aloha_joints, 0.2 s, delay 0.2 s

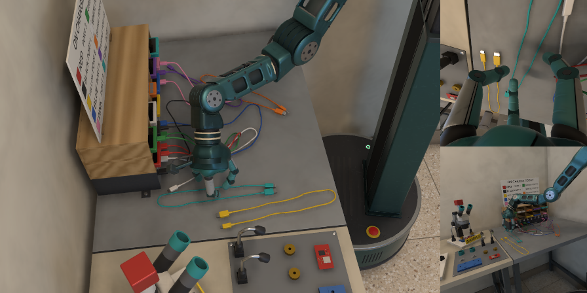R joints -45 35 59 35 -67 133, 405 431 58, -10 7 -99, -3 -100 -6, 51, tips 0 -18 153, 57 33 157, -16 9 153. Torso joints 683. Base. Camera 245 1081 1058, 13 -61 -78, -99 -14 -6
[-0.783, 0.614, 1.030, 0.616, -1.169, 2.316, 0.35, 0.000, -0.018, 0.153, 0.057, 0.033, 0.157, -0.016, 0.009, 0.153, 0.683, 0.000, 0.000, 0.000]

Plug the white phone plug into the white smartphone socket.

[-0.783, 0.616, 1.004, 0.622, -1.149, 2.301, 0.37, 0.000, -0.017, 0.153, 0.063, 0.036, 0.156, -0.016, 0.009, 0.152, 0.683, 0.000, 0.000, 0.000]
